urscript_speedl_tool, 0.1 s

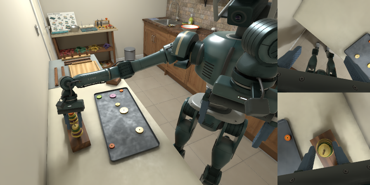R -307 563 526, 8 93 -36, -98 0 -21, 44. L 211 286 257, 0 100 0, -80 0 60, 110. Base. Camera 690, 0 57 82, 100 0 0

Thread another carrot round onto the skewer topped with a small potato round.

speedl(in_tool([0.027, 0.000, -0.072, 0.00, 0.00, 0.00]), a=5) # right
rq_move(154) # right
speedl(in_tool([0.000, 0.000, 0.000, 0.00, 0.00, 0.00]), a=5) # left
rq_move(0) # left
set_base([0.000, 0.000, 0.00])
